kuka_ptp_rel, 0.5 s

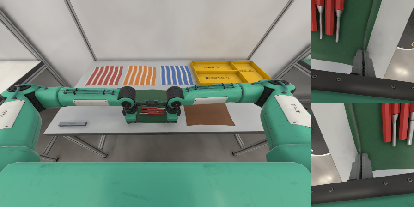R joints 78 33 -95 123 75 -85 1, 422 -81 813, 0 1 -100, 100 0 0, 2. L joints 76 39 -93 126 74 -87 -2, 423 118 813, 0 0 -100, -100 -2 0, 2. Torso joints 569. Base. Head 0 52. Camera 129 0 1353, 61 0 -79, 0 -100 0

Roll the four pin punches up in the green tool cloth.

R: PTP_REL {A1 1.31, A2 0.00, A3 2.64, A4 -2.67, A5 8.23, A6 -1.67, A7 -3.52}
R: GRIP(3.0)
L: PTP_REL {A1 1.59, A2 -0.29, A3 2.61, A4 -2.92, A5 8.65, A6 -1.98, A7 -3.31}
L: GRIP(0.0)
